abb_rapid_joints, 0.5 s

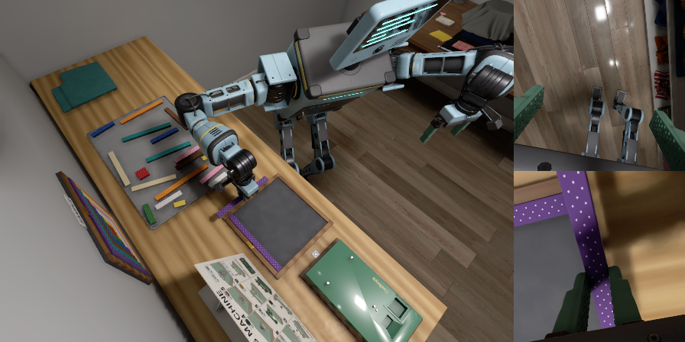R joints 112 87 -76 115 91 -94 92, 409 -466 67, 0 0 -100, -90 -44 0, 21. L joints 156 37 -92 95 -61 105 -118, 478 182 295, 0 0 -100, 0 -100 0, 110. Torso joints 321. Base. Camera 849 -564 948, -51 17 -85, 28 96 3
T_ROB_R: MoveAbsJ [112.5,87.4,-75.6,115.2,91.5,-93.7,91.5], vmax, fine, tool0;
T_ROB_R: g_MoveTo 20.7;
T_ROB_L: MoveAbsJ [156.3,36.8,-92.2,95.1,-61.1,105.0,-118.3], vmax, fine, tool0;
T_ROB_L: g_MoveTo 110.0;
Set_torso [321.2];
Set_base [0.0,0.0,0.0];

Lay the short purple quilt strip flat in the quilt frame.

T_ROB_R: MoveAbsJ [117.0,66.0,-79.2,102.6,89.3,-95.3,99.7], vmax, fine, tool0;
T_ROB_R: g_MoveTo 11.9;
T_ROB_L: MoveAbsJ [156.3,36.9,-92.2,95.1,-61.1,105.0,-118.4], vmax, fine, tool0;
